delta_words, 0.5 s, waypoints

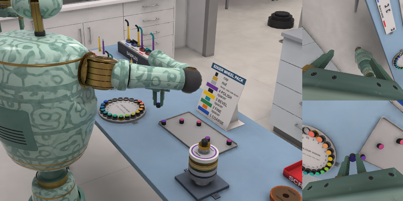R 31 824 1508, 0 100 0, 96 0 -28, 19. L -678 574 1783, 0 100 0, 98 0 -20, 110. Base. Camera 911, 0 47 88, 100 0 0

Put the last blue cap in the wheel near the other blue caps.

R left 169 down 4 away 103 ccw 1 close 19 L right 0 tipaway 0 B500500500
